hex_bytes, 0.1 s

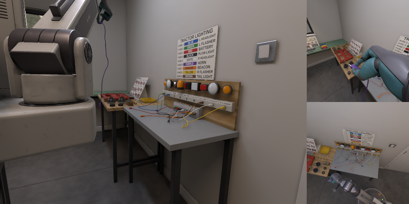R -348 -340 1051, -49 78 38, 50 -11 86, 0, tips 19 38 122, 17 60 122, 7 33 70, -8 29 65, -17 31 57. Base. Camera 1074, 0 17 99, 100 -2 0

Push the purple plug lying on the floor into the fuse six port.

800800800800800800FFF800800800800800800800800800800800800800800800800800800
